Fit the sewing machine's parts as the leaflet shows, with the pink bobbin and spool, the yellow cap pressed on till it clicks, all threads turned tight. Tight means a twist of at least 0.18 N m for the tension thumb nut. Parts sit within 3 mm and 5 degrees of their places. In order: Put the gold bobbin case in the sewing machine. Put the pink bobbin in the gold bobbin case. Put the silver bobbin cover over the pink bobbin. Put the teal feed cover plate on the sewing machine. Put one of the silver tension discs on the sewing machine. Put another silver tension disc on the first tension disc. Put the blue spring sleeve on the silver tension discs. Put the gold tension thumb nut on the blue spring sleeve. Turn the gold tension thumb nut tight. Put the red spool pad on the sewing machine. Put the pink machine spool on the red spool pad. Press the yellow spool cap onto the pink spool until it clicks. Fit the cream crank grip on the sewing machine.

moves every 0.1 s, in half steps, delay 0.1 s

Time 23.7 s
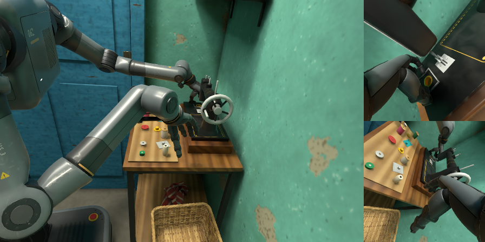C530 R512601393533594492525500597096t517487622i529606623m506607625r482607621e435587315 L537617509507598517400506507022t517480607i526428608m506456574r487459566e421568493

L498500496t500501501i500498501m500500501r500500501e506532457
Le509530454
Lt500503501e513526452
Lt500503500i500499500e513520454
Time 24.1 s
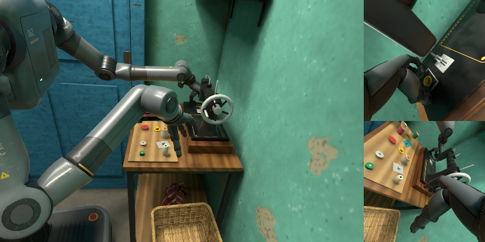C530 R512601393533594492525500597096t517487622i529606623m506607625r482607621e435587315 L536617509507598517400506507022t517479608i526427609m506456575r487459567e423574484

Lt500504500
L497502499e505506487
hold
hold
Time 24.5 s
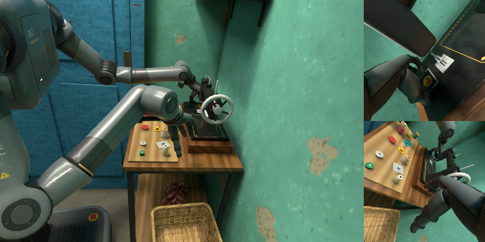C530 R512601393533594492525500597096t517487622i529606623m506607625r482607621e435587315 L536617509507598517400506507022t517480607i526427609m506456575r487459567e424576479

L486480498500504500500t501502501i500502500
L470462497498508501500i500501500
L437466494496514502500t501498500i500503499m500500498r500500498
L408488488493522503500t500496499i500504499m500500497r500500497
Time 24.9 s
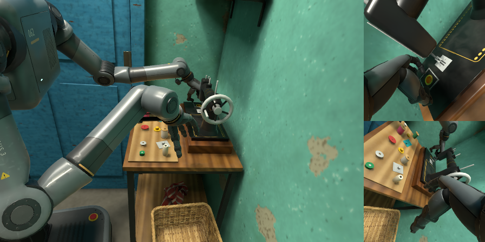C530 R512601393533594492525500597096t517487622i529606623m506607625r482607621e435587315 L529612508508599515401506512023t518481608i526428609m506456575r487459567e418579482

L399504473494526505500t499498500i500500501m500500501r500501500
L403508455494528505500t500498500i500501500m500500501r500500501
L414512435492528506500i500499501m500500502r500500502
L424514419491528504500i500502500
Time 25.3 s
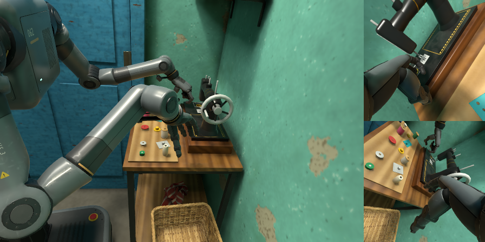C530 R512601393533594492525500597096t517487622i529606623m506607625r482607621e435587315 L509613499507599510405504531019t518478607i526430609m506456574r487460566e400585483

L438516407491530504500i500500501
L449518402492530506500t499500500
L466520396492528506500i500499500
L480520392492528506500e494512474
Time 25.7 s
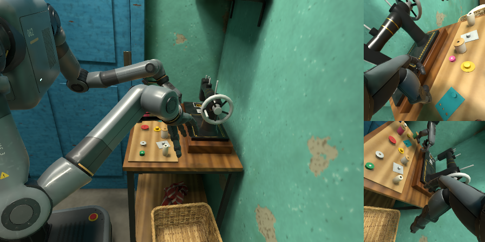C530 R512601393533594492525500597096t517487622i529606623m506607625r482607621e435587315 L499617481506600504412503548018t517477607i526430609m506456575r487460567e392588481

L493520393491526504500
L504522401493524503500
L506532433495516503500
L502540468498508501500
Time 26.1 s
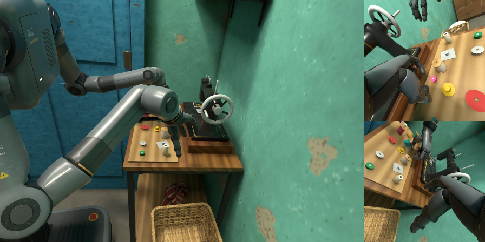C530 R512601393533594492525500597096t517487622i529606623m506607625r482607621e435587315 L498623458503600498423504564018t517477607i526430609m506456575r487460567e393591475

L499528489
L498510496
L500500500498500501500
hold
